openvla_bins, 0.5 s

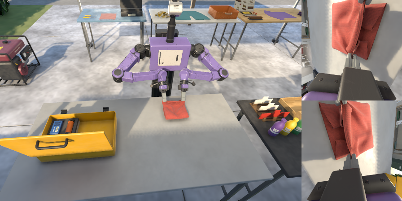R 112 -2 1345, 14 98 11, 10 10 -99, 4. L 262 -9 1357, -6 99 9, -10 -9 99, 4. Base. Camera 999, 3 -71 -70

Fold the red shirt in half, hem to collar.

127 130 133 122 129 127 0 128 130 133 121 128 128 0 128 128 128
